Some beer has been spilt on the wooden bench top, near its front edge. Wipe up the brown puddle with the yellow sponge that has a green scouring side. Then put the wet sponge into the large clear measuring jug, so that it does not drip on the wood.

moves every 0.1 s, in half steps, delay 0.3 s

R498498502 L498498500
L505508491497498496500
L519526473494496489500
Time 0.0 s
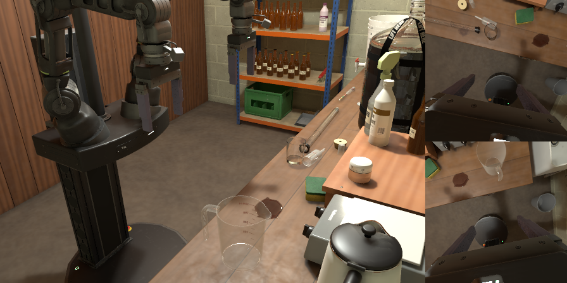C526 R466592463500600500445500416110e394520507 L523592551500600500445500416110e454520601

L532542455493492481500
L540552440491490477500
L545558433488490473500
L549562433488488471500
L549562433488488471500
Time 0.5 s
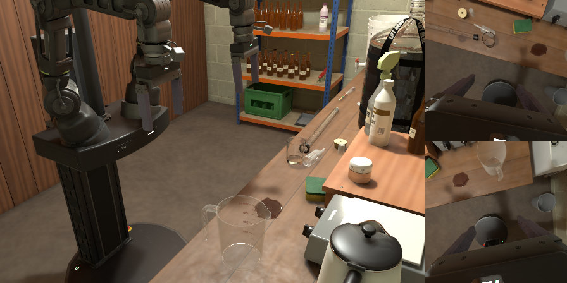C526 R466592463500600500445500416110e394520507 L528599543510599496449502414110e454520598

L549560431486490472500
L549558431486490472500
L547560431488488471500
L547560433488488471500
L547558433486490472500
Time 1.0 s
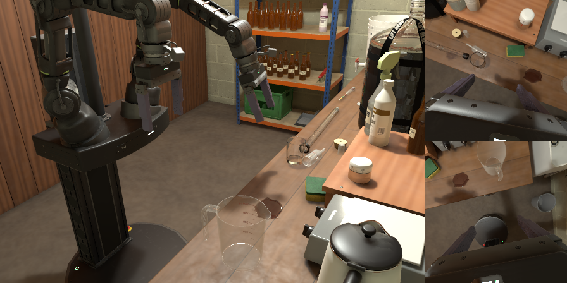C526 R466592463500600500445500416110e393520507 L542616524535593489459504409110e455524583

L549556433486490470500
L549556433486490470500
L546556435488490471500
L544552439488490473500
L535542447489492477500
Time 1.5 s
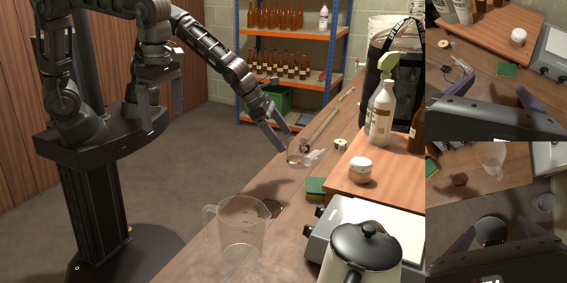C526 R466592463500600500445500416110e393520507 L556633506559579485470503405110e454536560

L523528462492494483500
L513514478
L505504493497500496500
hold
hold
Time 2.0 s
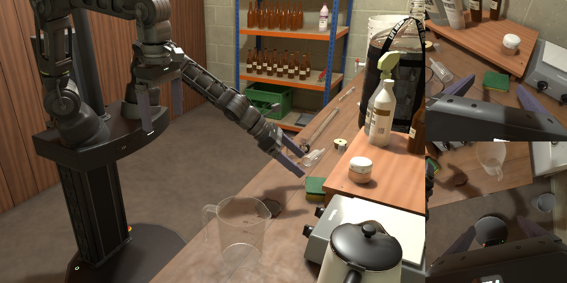C526 R466592463500600500445500416110e393520507 L565645492574565484478500402110e449560540

L498498502
hold
hold
L499496504
hold
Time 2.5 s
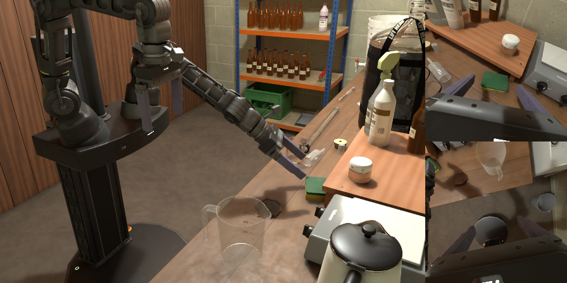C526 R466592463500600500445500416110e393520507 L566646491575564483478500402110e449562539

hold
hold
L514522498500498500500
L527546494
L535564491
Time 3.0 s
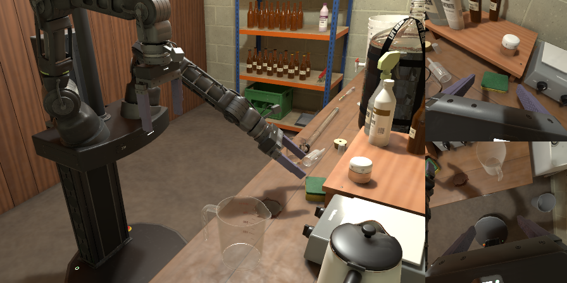C526 R466592463500600500445500416110e393520507 L566645491575564483478500402110e449561539

L537566489500500500492
L529556494
L518538498
L506518499
hold
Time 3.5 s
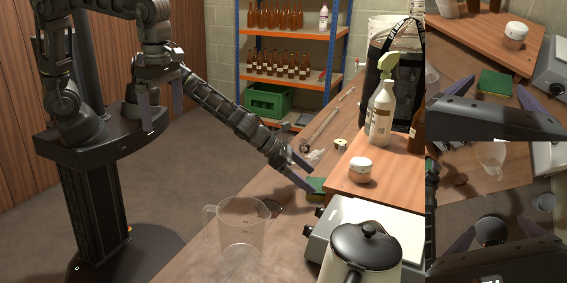C526 R466592463500600500445500416110e393520507 L574660489575565485480500402110e457574537

hold
L501498504500500500477
hold
hold
hold
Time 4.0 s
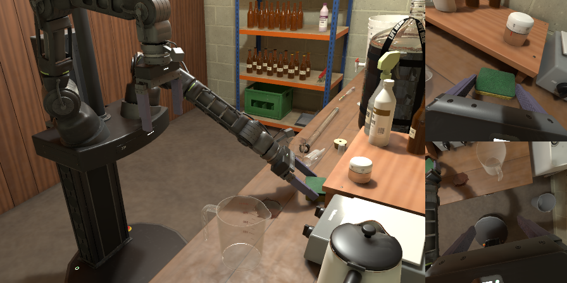C526 R466592463500600500445500416110e393520507 L575663488575565484479500402098e460579536

L496496503
L484480504500502500500
L470466500500506500500
L449464483498516498500
L435474469500526500500
